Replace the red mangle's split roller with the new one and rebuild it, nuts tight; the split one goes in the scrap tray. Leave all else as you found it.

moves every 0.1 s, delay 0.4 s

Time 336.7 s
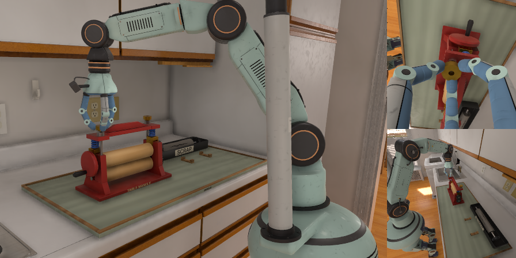C512 R434546489500600500460500591023t500481646i518509646m484510646e519473484

R500501501501555500500
R500501500501555499500t500511495i488494494m511491494
R500501500500555499500t500504498i496498498m504497498
R500501501500550500500t500499500i501500500m499500500
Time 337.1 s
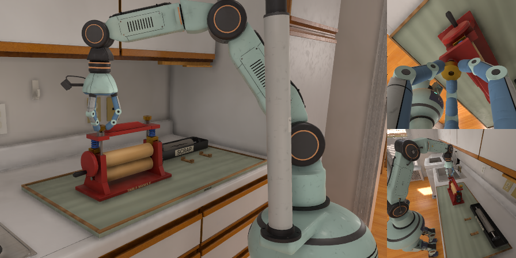C512 R434546489500600500548501587023t500481646i517509646m484510646e520473484

R500500501500531500500t500497500i503501500m498501500
R500500500500512500500t500496500i503502500m497502500
R499501500i503502500
Ri501501500
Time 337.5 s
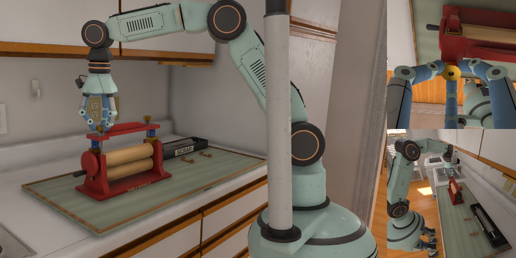C512 R434546489500600500596500527025t500479646i518510646m482510646e520473484

Rt500499500
Rt500499500i500501500m499500500
R500500500500487500500
R500500500500465500500m499500500
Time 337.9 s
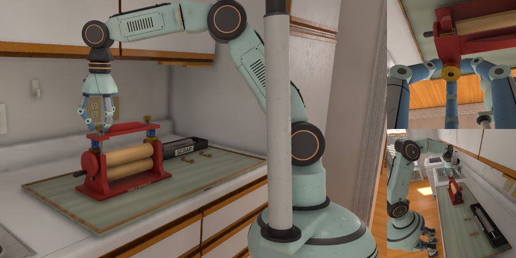C512 R434546489500600500599500516032t500476646i521511646m480512646e520473484

R500500500500450500500i501501500
R500500500500446500500
R500500500500444500500
R500500500500444500500
R500501500499444500500
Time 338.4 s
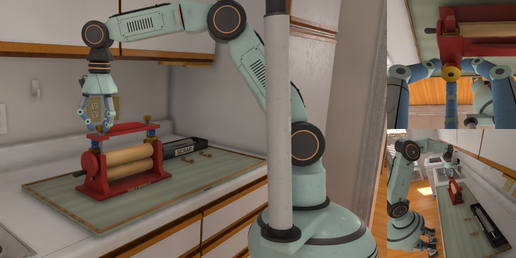C512 R434546489500600500588500548033t500475646i521512646m479512646e519473484

R500501500499444500500
R500501500500445500500
R500500499500445501500
R500500500499445500500
